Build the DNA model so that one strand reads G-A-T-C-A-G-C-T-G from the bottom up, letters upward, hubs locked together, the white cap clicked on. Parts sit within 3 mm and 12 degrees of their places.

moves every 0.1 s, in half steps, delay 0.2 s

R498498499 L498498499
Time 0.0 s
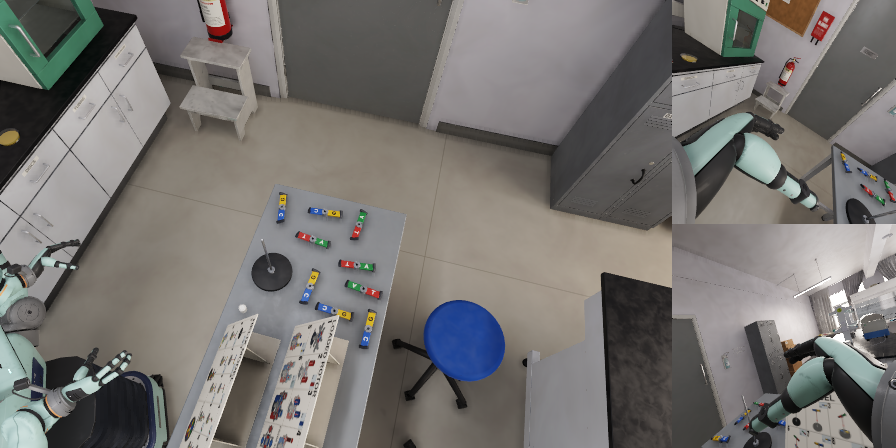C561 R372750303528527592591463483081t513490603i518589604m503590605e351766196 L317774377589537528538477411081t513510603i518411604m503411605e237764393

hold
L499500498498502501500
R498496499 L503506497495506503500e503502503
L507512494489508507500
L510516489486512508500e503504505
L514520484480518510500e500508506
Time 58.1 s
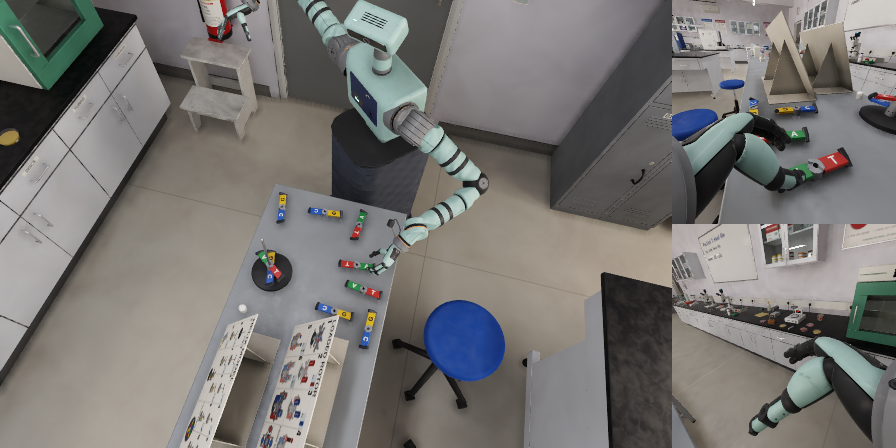C561 R416735565499564423400500501081t513490603i518589604m503590605e468746656 L536843403428569510514500599038t512486604i520435605m505436605e631808466

hold
hold
hold
L489506505
L475516509502500501500
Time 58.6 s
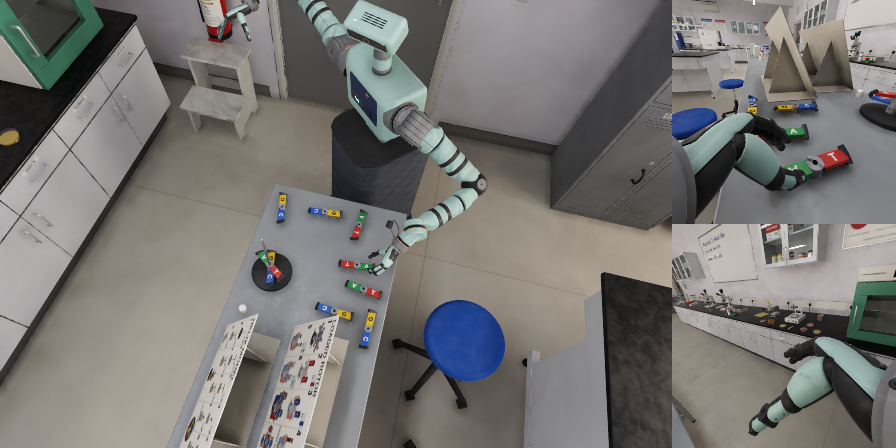C561 R416735565499564423400500501081t513490603i518589604m503590605e468746656 L536844403428569510514500599038t512486604i520435605m505436605e630809466

L469524508
L465530507t500497500i500502500m500503500
L467528507t500495500i500504500m500505500
L474522505m500505500
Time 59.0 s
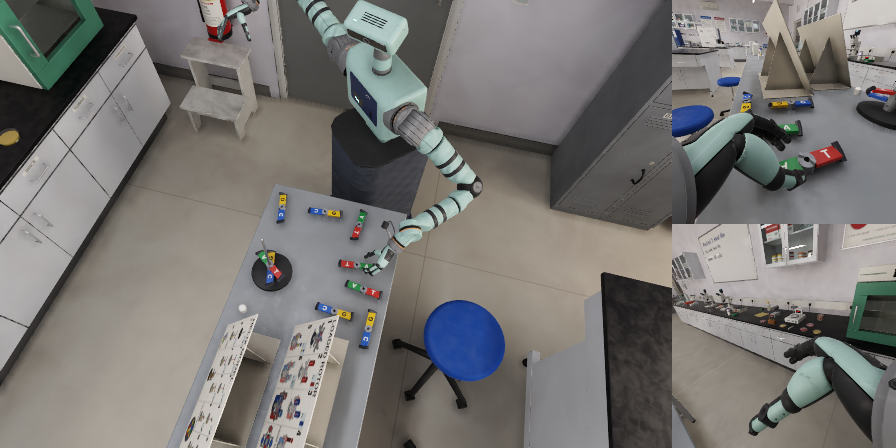C561 R416735565499564423400500501081t513490603i518589604m503590605e468746656 L531848404428568511514499599038t512486604i520435605m505436605e626814466

L485514504t500496500i500504500m500505500
L492504502t500496500i500504500m500505500
L498500501t500496500i500504500m500505500
Lt500496500i500504500m500505500
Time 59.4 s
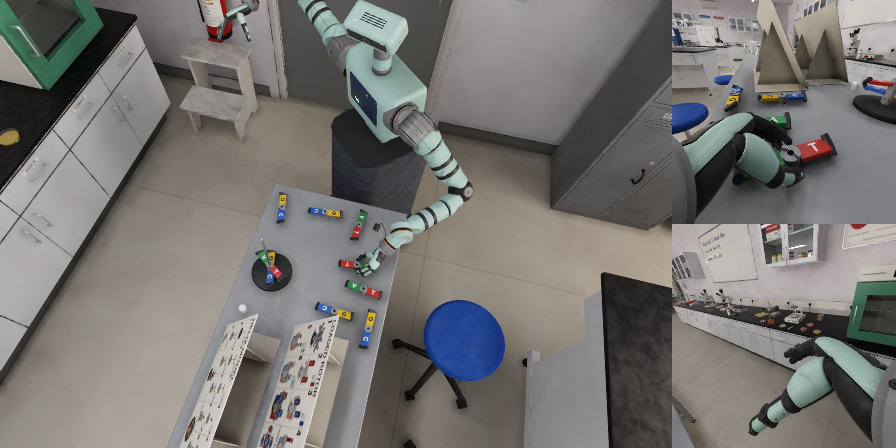C561 R416735565499564423400500501081t513490603i518589604m503590605e468746656 L525854405428568511514499599029t512482604i520439605m505441605e620820467

Lt500496500i500504500m500501500
Lt500501500i500504500
Li500504500
Li500504500
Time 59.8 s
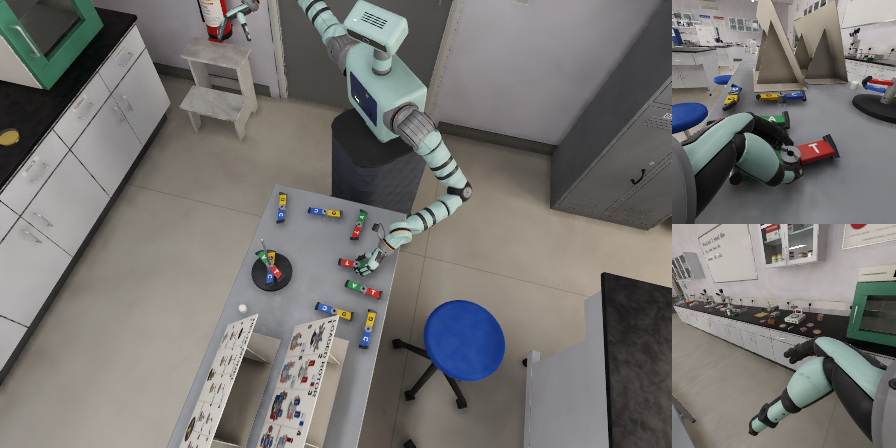C561 R416735565499564423400500501081t513490603i518589604m503590605e468746656 L525854405428568511514499599023t513479605i520444605m505444606e620821467

Li500504501
Lt500497499i499500500m500501499
Lt501493499i499501499m500503499
hold
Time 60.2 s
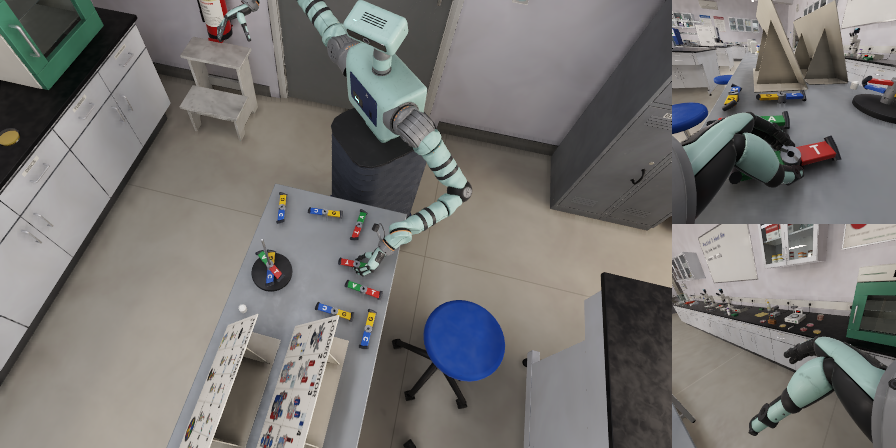C561 R416735565499564423400500501081t513490603i518589604m503590605e468746656 L525854405428568511514499599023t512481605i520447606m505444606e620821467

Li500502499
Lt500494499i500503499m500503499
Lt500493499i500504499m500504499
hold
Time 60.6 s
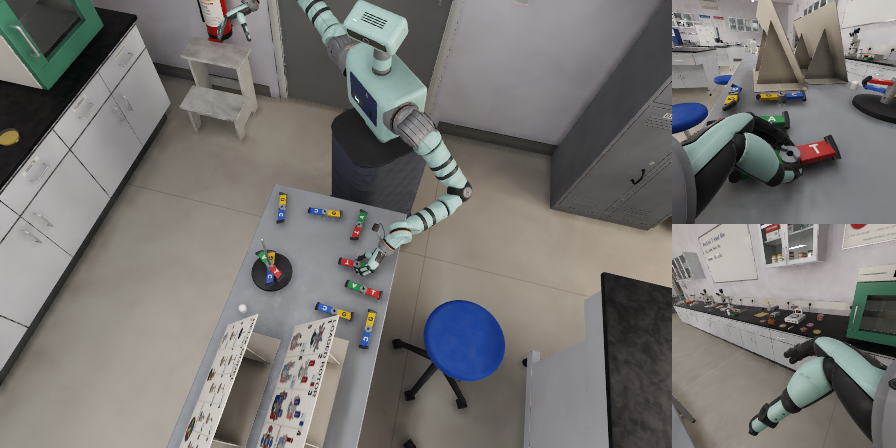C561 R416735565499564423400500501081t513490603i518589604m503590605e468746656 L525854405428568511514499599020t513479604i520446605m505445605e620821467

Lt500492498m500505498
L501490502i499504499
L501478502
L494466500500498500500t501492498
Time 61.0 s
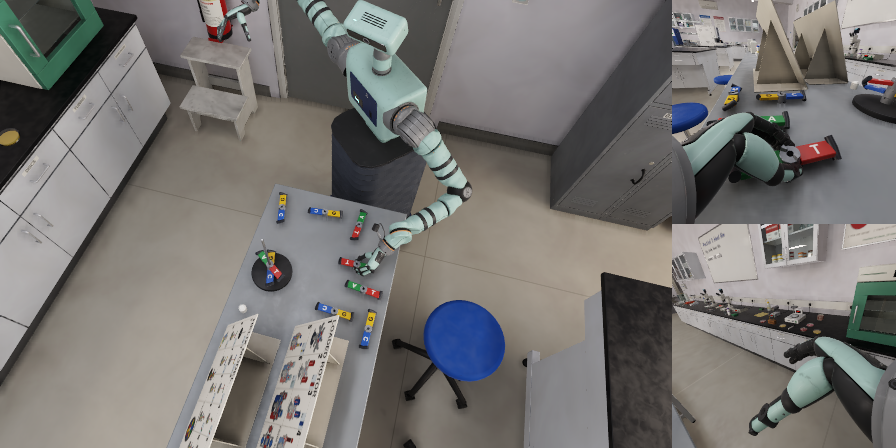C561 R416735565499564423400500501081t513490603i518589604m503590605e468746656 L525854405428568511514499599019t513478605i520447605m505445605e620821467

L479458497t501491498
L460450496500498500500
L443444495500496500500
L430438494500494500500
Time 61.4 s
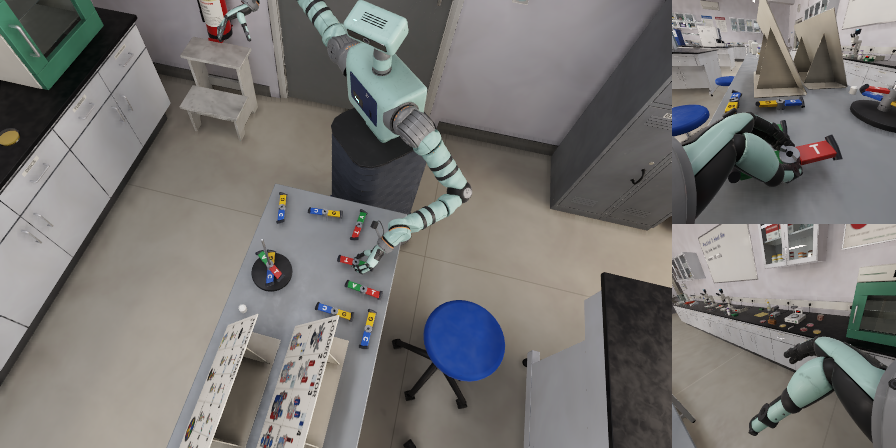C561 R416735565499564423400500501081t513490603i518589604m503590605e468746656 L522848405428569510514499599019t512478604i520447605m506446605e619821465

L426434493t501490498i499505499m499505499
L428428494498496499500
L434422495498494499500m500506498
L439416497
